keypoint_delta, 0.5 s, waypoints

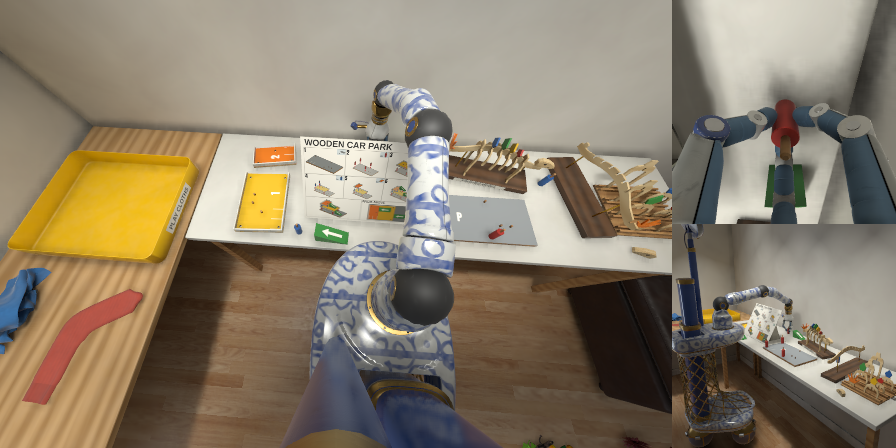R 158 747 675, -1 100 0, 56 1 83, 18, tips 0 -15 145, 15 9 145, -15 9 146. Base. Camera 784, 0 92 40, 100 0 0

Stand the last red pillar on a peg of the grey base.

R506447497509499512493499488t500522487i473484480m528483479
